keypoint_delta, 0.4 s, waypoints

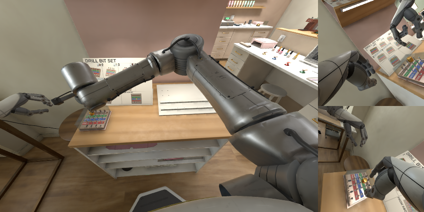R -340 368 356, -5 100 4, -76 -6 65, 23, tips 14 23 134, 17 79 135, 7 47 80, -11 43 71. L -551 374 363, 21 82 54, -30 58 -76, 15, tips 16 -35 134, 24 -66 136, 6 -66 135, -11 -67 131. Base. Head -14 45. Camera 519, 0 71 71, 100 0 0

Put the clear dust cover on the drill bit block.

R533479467498499501505500496t500500500i500500500m500500500r500500500 L501500499500497504496502498t500501501i500500500m500500501r500499500 B500500500 E501500
